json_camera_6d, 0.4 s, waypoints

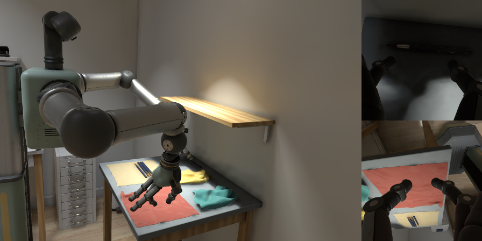R -62 266 852, -18 88 43, -90 2 -43, 30, tips 0 -25 145, 23 103 129, 0 23 147, -23 98 133. L 30 194 1467, 48 71 51, 50 25 -83, 85, tips 0 52 145, 23 -97 134, 0 -50 147, -23 -98 133. Base. Camera 560, 7 -97 -22
{"right": {"position": [-0.062, 0.266, 0.852], "rotation": [0.387, 0.465, -0.796, -0.904, 0.021, -0.427], "gripper": 0.030, "thumb": [0.000, -0.025, 0.145], "index": [0.023, 0.103, 0.129], "middle": [0.000, 0.023, 0.147], "ring": [-0.023, 0.098, 0.133]}, "left": {"position": [0.030, 0.194, 1.467], "rotation": [0.721, -0.652, 0.237, 0.502, 0.254, -0.827], "gripper": 0.085, "thumb": [0.000, 0.052, 0.145], "index": [0.023, -0.097, 0.134], "middle": [0.000, -0.050, 0.147], "ring": [-0.023, -0.098, 0.133]}, "base": [0.000, 0.000, 0.000]}

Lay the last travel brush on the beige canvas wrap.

{"right": {"position": [-0.062, 0.266, 0.852], "rotation": [0.386, 0.466, -0.796, -0.904, 0.021, -0.427], "gripper": 0.031, "thumb": [0.000, -0.025, 0.145], "index": [0.023, 0.102, 0.130], "middle": [0.000, 0.023, 0.147], "ring": [-0.023, 0.103, 0.129]}, "left": {"position": [0.039, 0.197, 1.471], "rotation": [0.725, -0.648, 0.234, 0.496, 0.256, -0.829], "gripper": 0.085, "thumb": [0.000, 0.052, 0.145], "index": [0.023, -0.101, 0.130], "middle": [0.000, -0.050, 0.147], "ring": [-0.023, -0.102, 0.129]}, "base": [0.000, 0.000, 0.001]}
